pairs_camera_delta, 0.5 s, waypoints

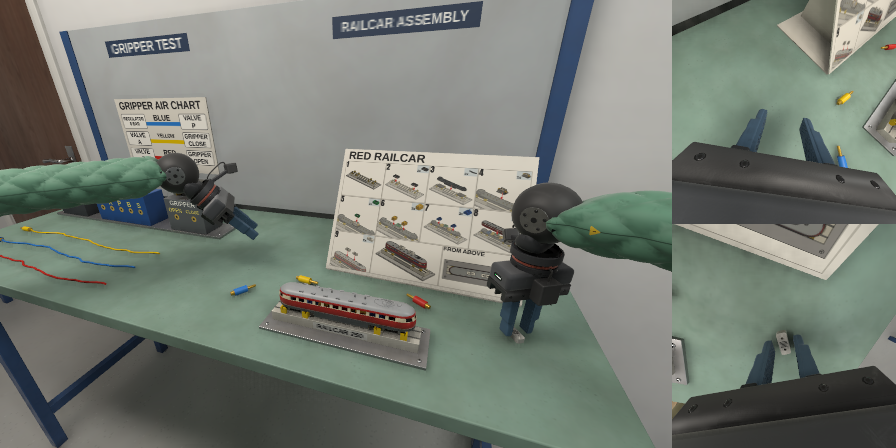R 311 175 536, 2 92 40, 99 -8 13, 28. L -210 13 776, 66 60 45, 26 38 -89, 47. Base. Camera 405, -3 -92 -40

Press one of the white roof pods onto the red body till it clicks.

R: position x=-1 y=+9 z=+3 rotation rx=+0.1 ry=+0.0 rz=+0.0 grip=-21 | L: position x=+0 y=+0 z=+0 | base forward=+0 left=+0 turn_left=+0.0
